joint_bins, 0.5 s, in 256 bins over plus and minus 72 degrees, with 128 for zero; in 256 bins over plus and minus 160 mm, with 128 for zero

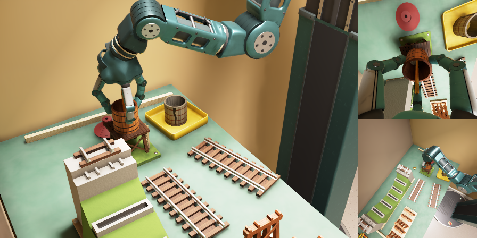R joints 10 10 106 -20 -81 -152, 471 -110 133, 0 0 -100, -75 66 0, 56, tips 0 -37 152, 31 18 152, -31 18 152. Torso joints 777. Base. Camera 790 679 726, -41 -69 -60, -85 52 -2

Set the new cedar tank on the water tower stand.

128 129 132 128 124 126 124 128 114 130 141 136 130 114 136 131 128 128 128 128
